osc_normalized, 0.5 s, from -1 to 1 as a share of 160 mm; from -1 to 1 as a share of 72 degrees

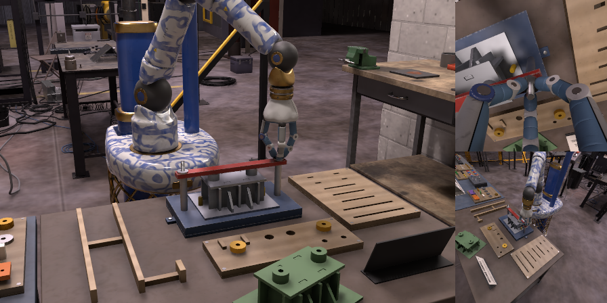R 393 257 968, 0 0 -100, 76 65 0, 13, tips 0 -14 146, 13 7 146, -13 6 146. Base. Camera 1465 -283 1388, -89 33 -33, 35 94 0

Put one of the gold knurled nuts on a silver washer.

[-0.004, -0.004, 0.151, 0.000, 0.000, 0.000, 0.44, 0.000, -0.104, 0.016, 0.101, 0.064, 0.029, -0.105, 0.062, 0.024, 0.000, 0.000, 0.000]
